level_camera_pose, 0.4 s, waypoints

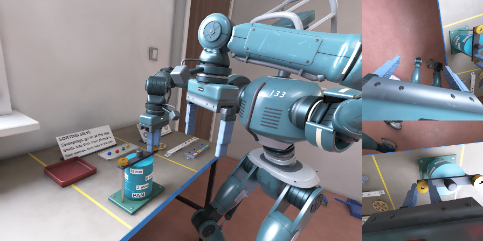R -68 281 605, 0 100 -1, -43 -1 -90, 27. L 64 148 383, 0 100 0, -46 0 89, 110. Base. Camera 439, 3 28 96, 100 -10 0
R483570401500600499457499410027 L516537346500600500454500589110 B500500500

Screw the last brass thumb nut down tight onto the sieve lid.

R483570401500600499403499477022
